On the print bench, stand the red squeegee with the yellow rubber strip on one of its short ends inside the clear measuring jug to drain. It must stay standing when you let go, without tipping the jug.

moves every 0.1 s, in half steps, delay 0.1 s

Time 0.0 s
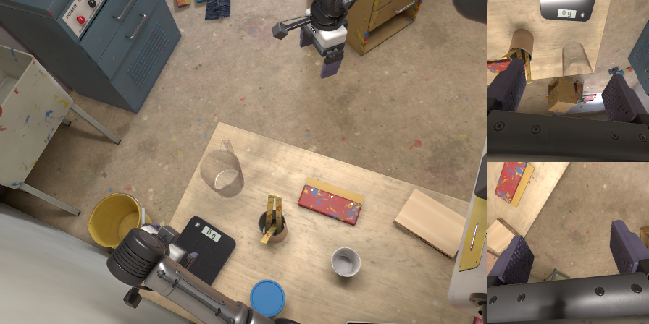C567 R517684387486598489460505592094e599648424 L432696283500597525420485559094e494687231

hold
R500500498
R497504494496498501500
R496508484492494503500
R494514473489492506500
R490518461483488507500
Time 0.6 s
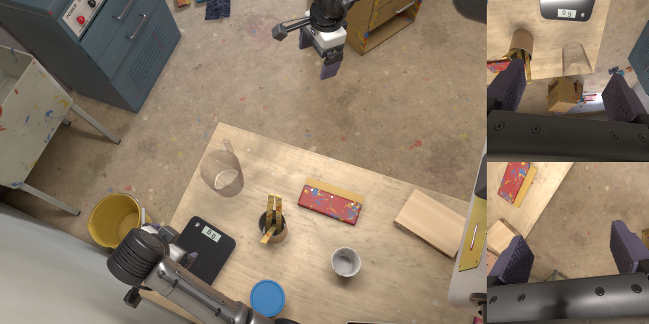C567 R516685385485598485457507590094e598650423 L432696283500597525420485558094e494687231

R488520449479486507500e493516493
R485522440474484512500e495516493
R486524431470482515500e497522490
R484524423466484517500e496530486
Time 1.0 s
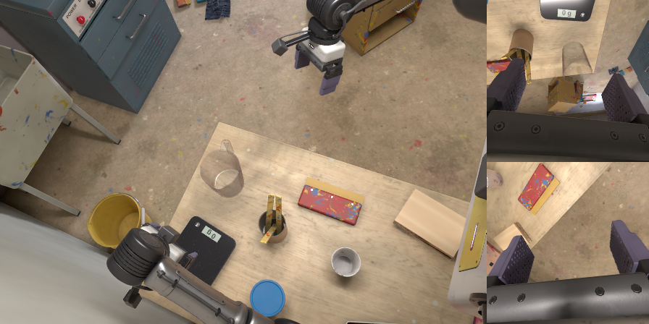C567 R514690373481592466447519582094e597654421 L432696283500597525420485558094e494687231

R483520416461486520500e498532484
R483516412459486522500e499536482
R481512412457490525500e499538478
R479508412456496527500e500540476
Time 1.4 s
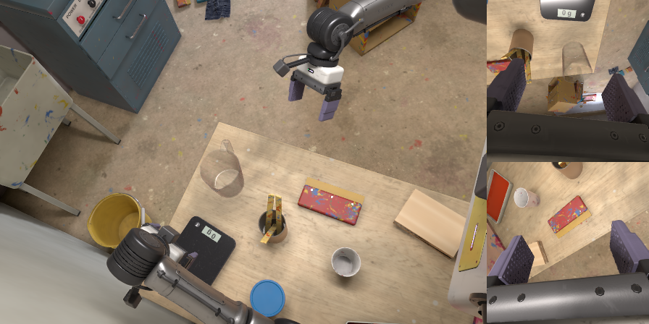C567 R510694354473575439434532568094e596662417 L432696283500597525420485558094e494687231

R479506414454502529500e504542475
R478502420454510531500e506546471
R475502429458516529500e507548469
R473504441461524526500e509546464
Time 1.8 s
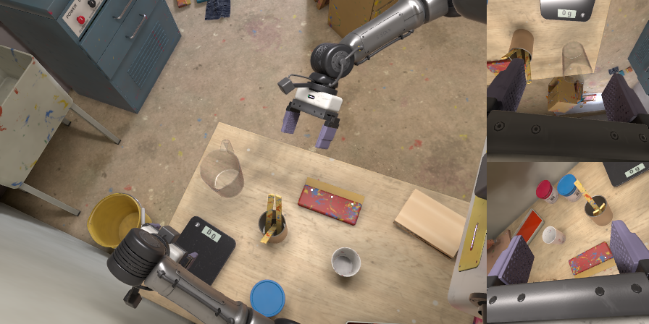C567 R505695336457543420429538559094e597672411 L432697283500597525420485558094e494687231

R472508452463532524500e512546462
R476516463469538521500e514546459
R478528475476544514500e516546457
R482538485483548507500e517546455
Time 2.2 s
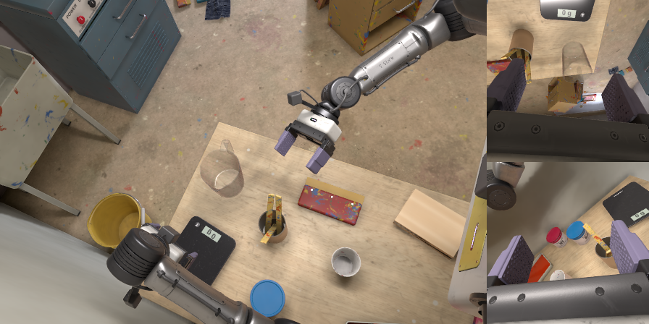C567 R499698327433514427437543565094e600682402 L432697283500597525420485558094e494687231

R487550492488550502500e519544455
R497562496493552495500e519540455
R507580503502554484500e523538450
R520586501507550479500e525534450
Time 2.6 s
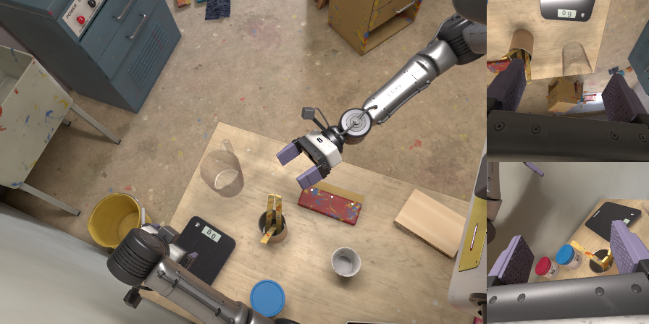C567 R497710325411511456466548581094e604691392 L432696283500597525420485558094e494687231

R531590501510544474500e523530452
R542592498513540468500e523528454
R554590494517536463500e523526454
R563588490518530461500e524522456
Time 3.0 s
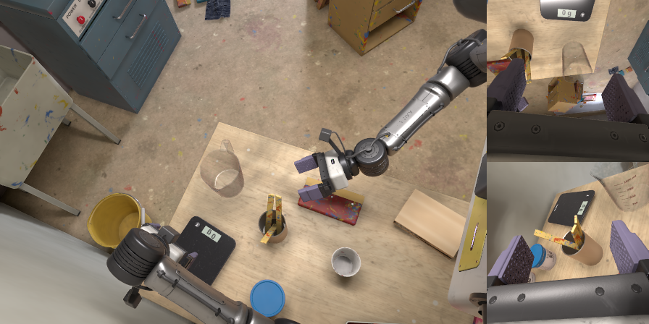C567 R505729325406533488504544590094e609697381 L432697283500597525420485558094e494687231

R571582487518524459500e524520458
R573574485518518459500e522518460
R574566481518514459500
R572556481516510461500
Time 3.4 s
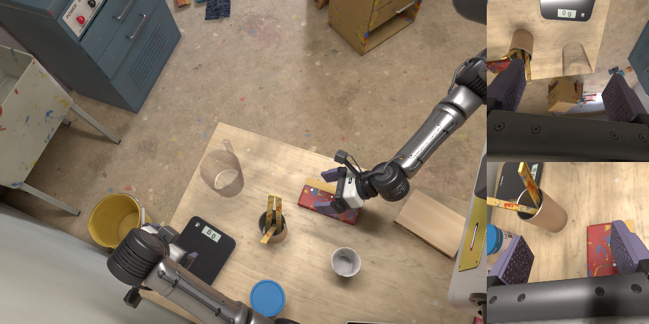C567 R520747322420560509530526592094e614701372 L432697283500597525420485558094e494687231

R568546482513508466500
R562536483511504468500
R554528484510502472500
R543522488507502479500
